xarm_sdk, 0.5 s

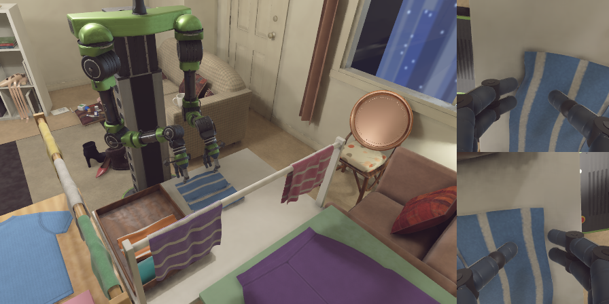R 424 -42 48, -1 0 -100, -100 9 1, 33, tips 0 -26 146, 12 25 147, -12 25 147. L 438 122 48, -1 0 -100, 100 2 -1, 34, tips 0 26 146, 12 -25 147, -12 -25 146. Base. Camera 1385 -536 1004, -63 50 -59, 60 80 5
right.set_servo_cartesian([424.3, -41.5, 47.9, 179.4, 0.1, -95.2])
right.set_gripper_position(225)
right.move_thumb(0.0, -25.8, 145.7)
right.move_index(11.5, 24.7, 146.8)
right.move_middle(-11.5, 24.7, 146.7)
left.set_servo_cartesian([438.5, 121.9, 47.5, -179.6, 0.1, 90.9])
left.set_gripper_position(226)
left.move_thumb(0.0, 25.9, 145.6)
left.move_index(11.5, -24.8, 146.6)
left.move_middle(-11.5, -24.8, 146.5)
base.move(0.0, 0.0, 0.0)

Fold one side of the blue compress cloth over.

right.set_servo_cartesian([424.8, -38.4, 19.8, 178.4, -0.3, -95.2])
right.move_thumb(0.0, -25.0, 145.6)
right.move_index(11.5, 25.0, 146.7)
right.move_middle(-11.5, 24.2, 146.7)
left.set_servo_cartesian([440.1, 124.5, 19.7, -178.5, -0.2, 90.9])
left.move_thumb(0.0, 25.8, 145.5)
left.move_index(11.5, -24.3, 146.5)
left.move_middle(-11.5, -24.3, 146.4)
base.move(-0.2, 0.0, 0.0)
